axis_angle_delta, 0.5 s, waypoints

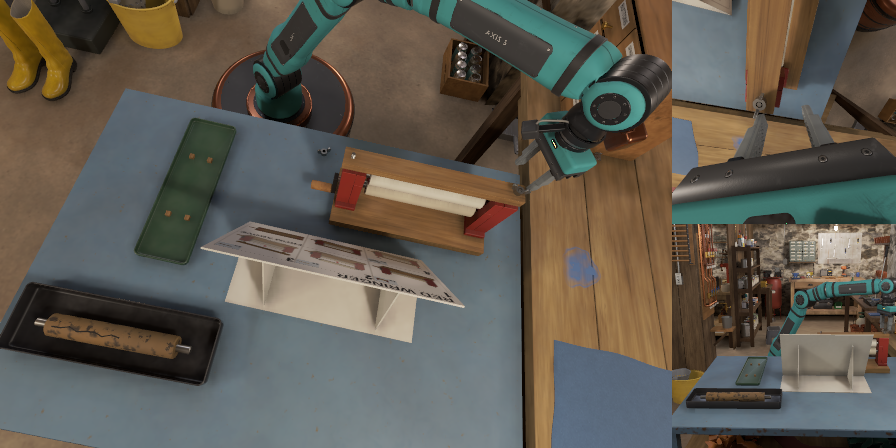R 513 690 225, 0 0 -100, -89 -46 0, 49. Camera 966 345 805, -38 0 -93, -25 96 10

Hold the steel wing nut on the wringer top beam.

position: 3.3 -3.9 -0.1; rotation: 0.02 0.02 1.00 13.4; gripper: 5.0
